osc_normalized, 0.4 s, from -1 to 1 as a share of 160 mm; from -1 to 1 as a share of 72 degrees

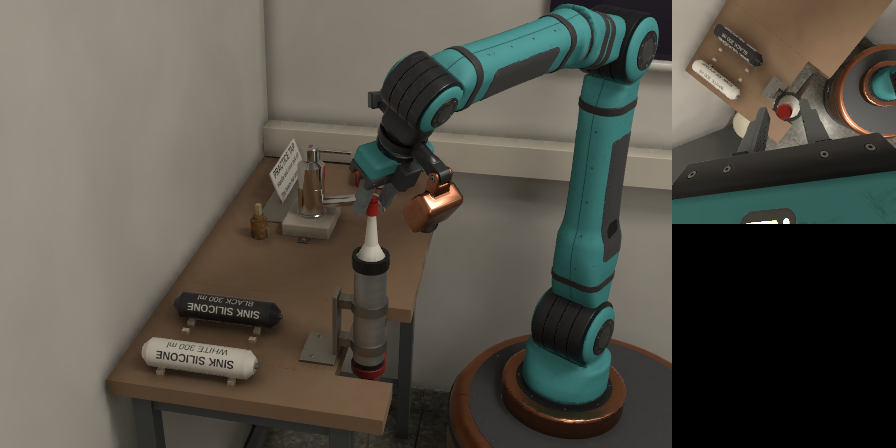R 288 494 289, 38 -18 -91, -41 -91 0, 40. Camera -217 1541 891, 42 -77 -48, -88 -48 0

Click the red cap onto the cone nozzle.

[-0.017, -0.014, 0.185, -0.001, 0.000, 0.000, -0.78]
